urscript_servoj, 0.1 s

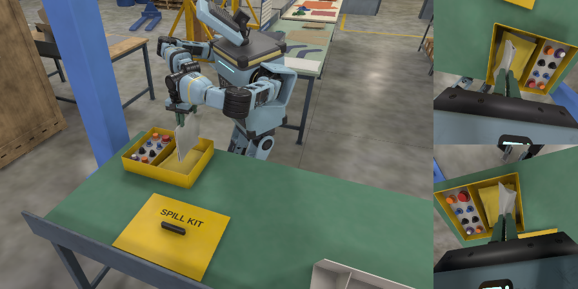R joints 115 3 -92 102 104 -86 55, 322 66 309, -1 0 -100, -68 73 1, 4. L joints 114 38 -96 109 -78 89 113, 419 153 307, -1 -1 -100, 68 -73 0, 5. Torso joints 507. Base. Camera 734 1222 996, -34 -73 -59, -90 43 -1
servoj([2.0008, 0.0604, -1.6084, 1.7841, 1.8215, -1.4955, 0.9554]) # right
rq_move(245) # right
servoj([1.9967, 0.6597, -1.6830, 1.8941, -1.3627, 1.5454, 1.9722]) # left
rq_move(244) # left
set_torso([0.507])
set_base([0.000, 0.000, 0.0000])

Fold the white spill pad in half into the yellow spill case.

servoj([1.9959, 0.0563, -1.6127, 1.7818, 1.8167, -1.4921, 0.9583]) # right
rq_move(248) # right
servoj([1.9917, 0.6632, -1.6858, 1.8975, -1.3691, 1.5413, 1.9695]) # left
rq_move(249) # left
set_base([0.000, 0.000, 0.0001])
